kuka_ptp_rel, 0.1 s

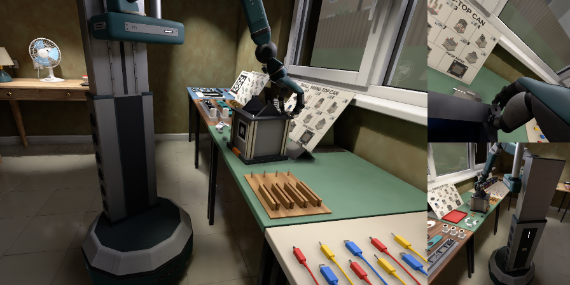R joints -38 65 91 -13 0, 536 391 904, 0 0 -100, 79 61 0, 18, tips 15 29 124, 24 63 125, 6 61 125. Torso joints 829. Base. Camera 959 -397 1095, -68 64 -36, 67 74 5

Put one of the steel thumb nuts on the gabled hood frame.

PTP_REL {A1 -0.02, A2 -0.02, A3 0.06, A4 -0.04, A5 0.02}
GRIP(3.2)
SET_thumb({thumb_x -1.7, thumb_y -4.0, thumb_z 0.7})
SET_index({index_x 0.6, index_y 3.0, index_z 1.1})
